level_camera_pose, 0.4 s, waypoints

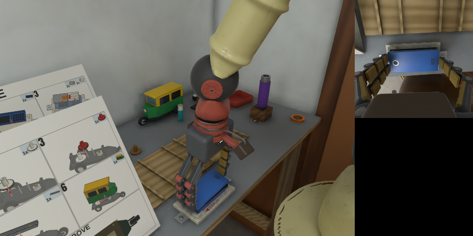R 49 449 471, -3 99 11, 70 -6 71, 113. Camera 492, -2 49 87, 100 3 0
R512612368497599511570494571113

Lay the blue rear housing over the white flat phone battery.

R513613369496600509570497571106
